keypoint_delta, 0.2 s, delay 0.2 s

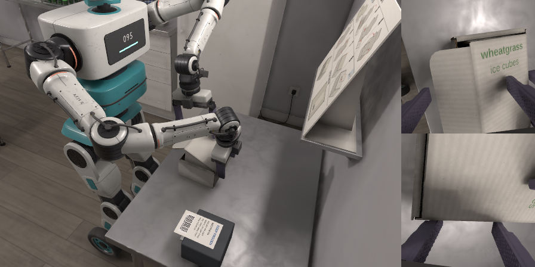R 127 683 655, 14 95 28, 42 -31 85, 79. L 23 632 769, 19 98 -10, 88 -21 -43, 124. Base. Camera 741, 3 64 77, 100 -5 0

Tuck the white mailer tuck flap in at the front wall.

R500500500499501501499501501 L519501490501499501501501500 B500500500
